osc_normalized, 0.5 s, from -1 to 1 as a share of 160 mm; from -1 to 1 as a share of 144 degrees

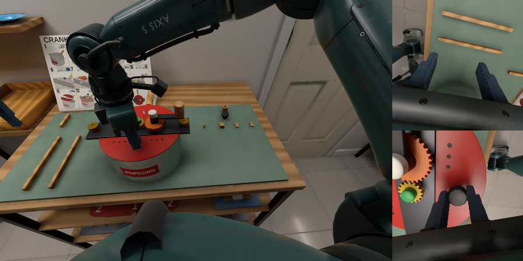R 398 70 1001, -1 0 -100, -98 -20 1, 27. L 455 352 1034, 0 -1 -100, 99 -15 0, 60. Base. Head -13 46. Camera 107 -18 1302, 68 -16 -72, -23 -97 0

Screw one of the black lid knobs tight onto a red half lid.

[0.003, 0.001, -0.001, 0.001, 0.000, 0.081, 0.32, 0.000, 0.000, 0.000, 0.000, 0.000, 0.000, -0.10, 0.000, 0.000, 0.000, 0.000, 0.000]
